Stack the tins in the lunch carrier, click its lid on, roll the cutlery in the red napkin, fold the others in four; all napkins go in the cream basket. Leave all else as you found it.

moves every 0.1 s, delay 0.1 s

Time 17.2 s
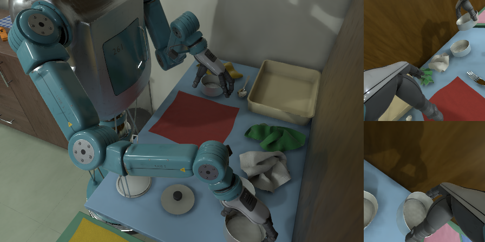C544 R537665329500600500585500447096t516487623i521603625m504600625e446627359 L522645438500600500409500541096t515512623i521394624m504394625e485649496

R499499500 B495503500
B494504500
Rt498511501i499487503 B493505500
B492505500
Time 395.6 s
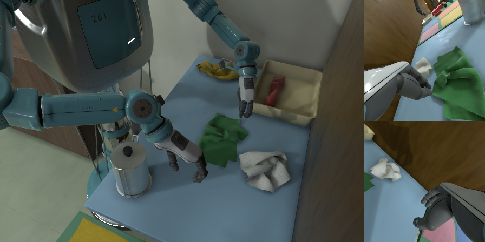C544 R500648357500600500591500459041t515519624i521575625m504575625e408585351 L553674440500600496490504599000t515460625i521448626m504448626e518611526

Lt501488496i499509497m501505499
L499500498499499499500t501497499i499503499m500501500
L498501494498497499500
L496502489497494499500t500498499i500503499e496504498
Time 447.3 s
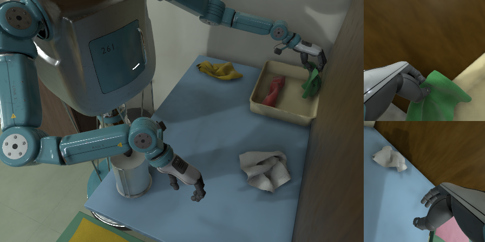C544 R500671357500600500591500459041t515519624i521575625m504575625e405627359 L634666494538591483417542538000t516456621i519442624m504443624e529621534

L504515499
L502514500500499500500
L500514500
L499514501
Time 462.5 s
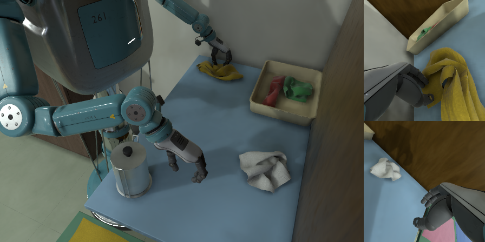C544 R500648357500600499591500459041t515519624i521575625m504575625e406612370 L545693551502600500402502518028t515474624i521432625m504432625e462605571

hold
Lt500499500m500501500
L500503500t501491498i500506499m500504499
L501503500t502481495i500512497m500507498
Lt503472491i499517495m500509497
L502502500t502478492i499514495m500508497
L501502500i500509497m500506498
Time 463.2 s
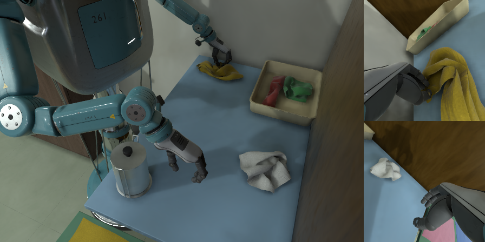C544 R500648357500600499591500459041t515519624i521575625m504575625e406612370 L545693551502600500402502518001t516457620i521443623m504439623e463606571

L501502500t502488495i500510497m500505499
L501502500t502487495i500511496m500505499
L501503500499500500500i499512496m500506499
L501503500t502485494i499513495m500506498
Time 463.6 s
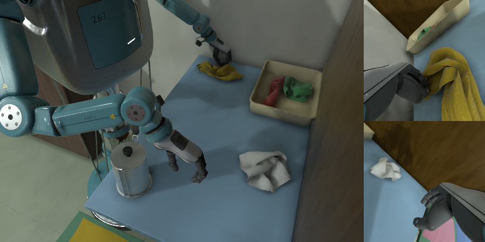C544 R500648357500600499591500459041t515519624i521575625m504575625e406612370 L546693551502600500402502518000t516456620i521442623m504442623e463606571

L501503500500500500500i499514495m500506498
L501503500t502484493m500506498
L501503500500500499500i500515495
Lt502483493m501507498
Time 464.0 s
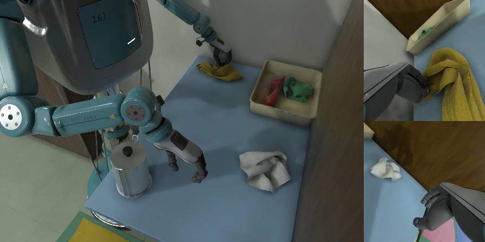C544 R500648357500600499591500459041t515519624i521575625m504575625e406612370 L546693551503600499402503518000t516457621i520442624m504443624e464606571

L500503501i500515494
L500503501t502481492i499515494m501507497
Li499516494m500508497
hold
hold
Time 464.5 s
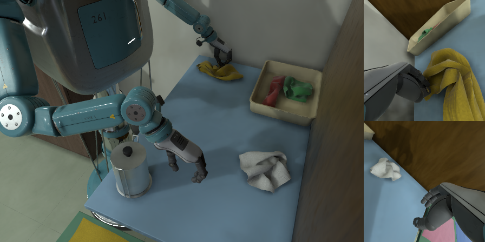C544 R500648357500600499591500459041t515519624i521575625m504575625e406612370 L547693551504600499402504518000t517457621i521443625m505444624e463606571

Lt502480491i498517493m500508496
hold
Lt502479491
Lm501508496
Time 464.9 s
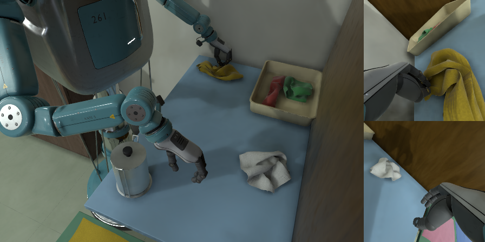C544 R500648357500600499591500459041t515519624i521575625m504575625e406612370 L547693550504600499402504518000t516457622i523444625m504445624e464606571

L500500500500500500500
L500499500t503479490m501509496
L500497500i496515493
L500492498
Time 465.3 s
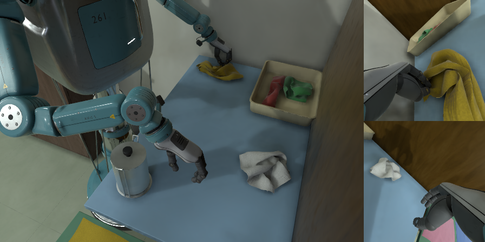C544 R500648357500600499591500459041t515519624i521575625m504575625e406612370 L547692550504600499402504518000t514456622i524446624m504445624e463606571

L501485496500501499500i497515493
L502481495
L502479495500501499500
L502478495500502499500
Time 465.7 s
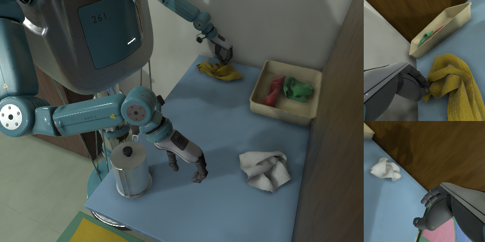C544 R500648357500600499591500459041t515519624i521575625m504575625e406612370 L547686549505600499402505519000t513456622i521446624m504445624e461603573

L501477494500502499500
L502476492499502499500
L502474489499503499500
L502469485498504498500
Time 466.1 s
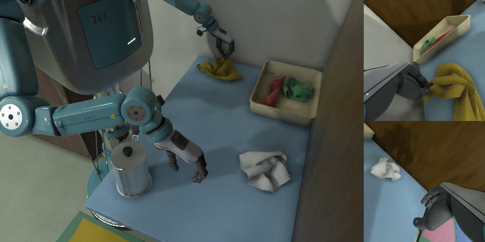C544 R500648357500600499591500459041t515519624i521575625m504575625e406612370 L548676546506600498403507522000t513456622i521446624m504445624e460599575

L501465483497504498500
L502463481497505498500
L502463479497506498500e499493504
L502463478497506498500e495506496
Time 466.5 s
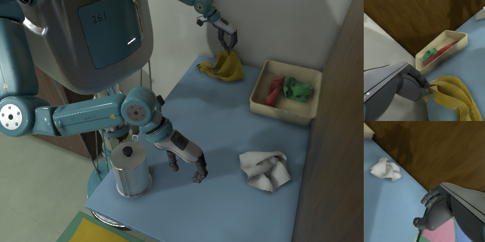C544 R500648357500600499591500459041t515519624i521575625m504575625e406612370 L549662539509599495404510527000t513456622i521446624m504445624e459595578

L502462478496506498500e494514491
L502462478496506498500e499509494
L501463477497506499500
L501466475496506499500
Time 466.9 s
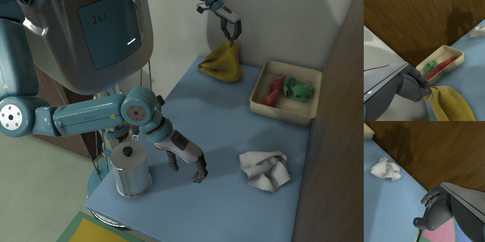C544 R500648357500600499591500459041t515519624i521575625m504575625e406612370 L550644528511599488408515536000t513456622i521446624m504445624e459598576

L500470471495506500500
L499475467494507501500
L498478464494508501500
L497481462494508502500
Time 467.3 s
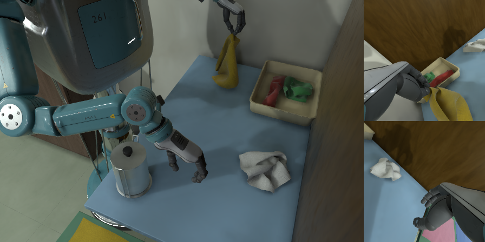C544 R500648357500600499591500459041t515519624i521575625m504575625e406612370 L550633517510598481411517542000t513456622i521446624m504445624e464597577

L497481461493508502500
L497481461493508503500
L498481461493508502500
L498482462493508502500
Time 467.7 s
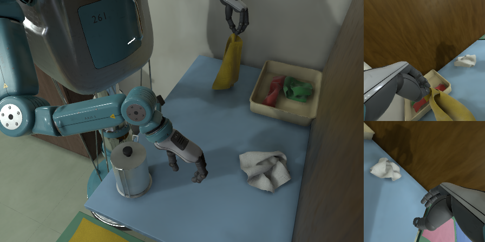C544 R500648357500600499591500459041t515519624i521575625m504575625e406612370 L548623498503595470417519552000t513456622i521446624m504445624e479597576

L497482461493508502500
L497481461494508502500
L497481461494507502500
L497482462494506502500
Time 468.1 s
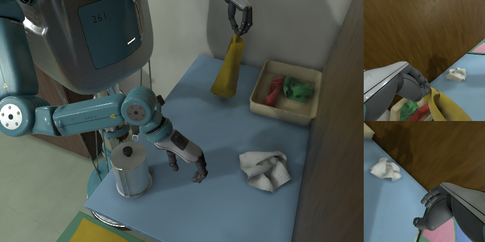C544 R500648357500600499591500459041t515519624i521575625m504575625e406612370 L547616483497593463422521559000t513456622i521446624m504445625e490596574

L497483463494505501500e534488489
L497484463495504501500e534487487
L497484464496502500500
L497484465497501499500
